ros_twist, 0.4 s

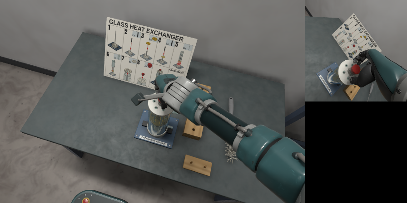R 530 -197 316, -1 0 -100, 91 42 -1, 44, tips 15 17 124, 24 76 125, 6 76 125, -10 40 66, -21 39 59. Base. Camera 205 -235 918, 45 9 -89, 28 -96 4

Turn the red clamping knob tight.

twist: {linear: {x: 0.000, y: -0.002, z: 0.001}, angular: {x: 0.00, y: 0.00, z: 0.75}}
gripper: {position: 0.044}
thumb: {thumb_x: 0.000, thumb_y: 0.000, thumb_z: 0.000}
index: {index_x: 0.000, index_y: 0.000, index_z: 0.000}
middle: {middle_x: 0.000, middle_y: 0.000, middle_z: 0.000}
ring: {ring_x: 0.000, ring_y: 0.000, ring_z: 0.000}
little: {little_x: 0.000, little_y: 0.000, little_z: 0.000}
cmd_vel: {linear: {x: 0.000, y: 0.000}, angular: {z: 0.000}}
